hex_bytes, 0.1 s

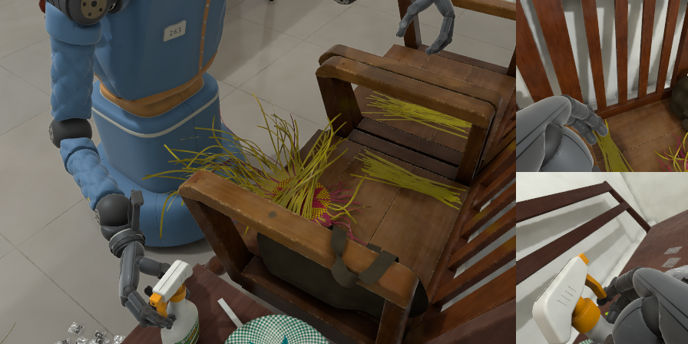R -145 702 382, 87 32 -37, -37 -5 -93, 38, tips 15 25 123, 27 89 126, 6 70 123, -13 40 62. L 361 503 928, -48 83 -28, -79 -26 56, 60, tips 17 -9 124, 27 -85 125, 6 -85 125, -16 -85 121. Camera 859, 0 71 71, 100 0 0

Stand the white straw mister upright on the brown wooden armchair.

800800800800800800C258058107F98008008008007F38007FF8007E980080080080080080060B800800800800800800800800800800800800
